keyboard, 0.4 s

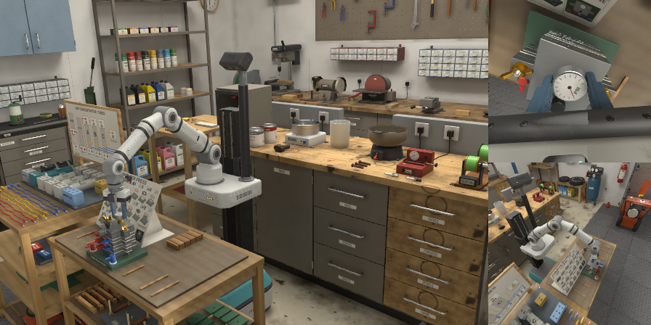R -582 763 1793, -1 100 -1, 95 1 -32, 42. Base. Camera 954, -1 29 96, 100 5 0

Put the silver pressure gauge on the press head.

> d1 f2 s1 q12 l1 z15
